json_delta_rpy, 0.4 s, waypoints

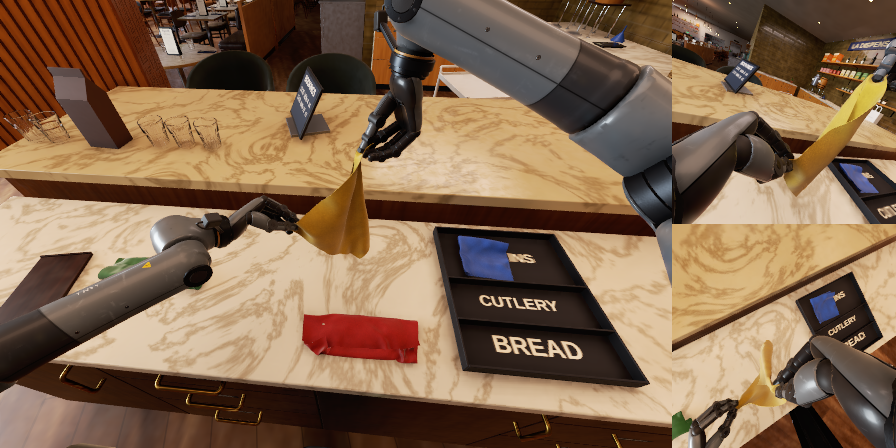R 583 -5 386, -28 65 -71, 27 -65 -71, 0, tips 15 42 124, 24 50 125, 6 48 125, -13 48 121. L 532 144 217, 10 -86 -49, -99 -6 -11, 0, tips 17 -44 123, 24 -53 125, 6 -50 124, -13 -48 121. Base. Head 6 46. Camera 131 8 644, 69 7 -72, 10 -100 0

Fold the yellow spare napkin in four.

{"right": {"position": {"x": -11.5, "y": -6.4, "z": -7.1}, "rotation": {"roll": 0.0, "pitch": -0.1, "yaw": -3.3}, "thumb": {"thumb_x": 5.2, "thumb_y": 30.4, "thumb_z": -14.8}, "index": {"index_x": -1.9, "index_y": -18.7, "index_z": -8.6}, "middle": {"middle_x": 0.0, "middle_y": -8.7, "middle_z": -4.7}, "ring": {"ring_x": 0.5, "ring_y": 0.0, "ring_z": 0.0}}, "left": {"position": {"x": -3.3, "y": 19.5, "z": 18.6}, "rotation": {"roll": 10.1, "pitch": -2.6, "yaw": 2.2}, "thumb": {"thumb_x": 3.9, "thumb_y": -25.9, "thumb_z": -12.6}, "index": {"index_x": -1.0, "index_y": 16.7, "index_z": -7.7}, "middle": {"middle_x": 0.0, "middle_y": 7.7, "middle_z": -3.9}, "ring": {"ring_x": 0.4, "ring_y": -0.6, "ring_z": 0.0}}}
